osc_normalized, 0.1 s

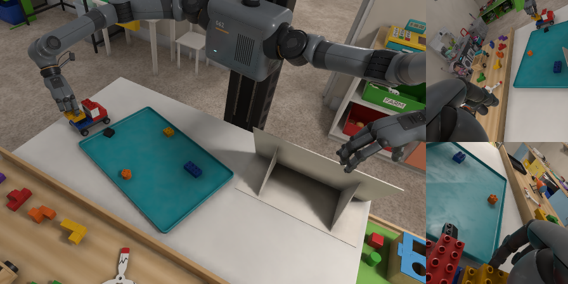R 616 -361 860, 1 4 -100, 32 95 4, 13, tips 16 26 123, 25 67 125, 6 45 63, -14 43 57. L 460 560 1162, 0 0 -100, -62 78 0, 96, tips 17 13 122, 29 -106 123, 6 -107 125, -18 -107 121. Base. Camera 1008 502 1607, -59 -36 -72, -59 80 8

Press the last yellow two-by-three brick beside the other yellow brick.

[0.000, 0.000, -0.011, 0.000, 0.000, 0.000, 0.99, 0.000, 0.000, 0.000, 0.000, 0.000, 0.000, 0.000, 0.000, 0.000, 0.000, 0.000, 0.000, 0.000, 0.000, 0.000, 0.000, 0.000, 0.000, -1.00, 0.000, 0.000, 0.000, 0.000, 0.000, 0.000, 0.000, 0.000, 0.000, 0.000, 0.000, 0.000, 0.000, 0.000, 0.000]
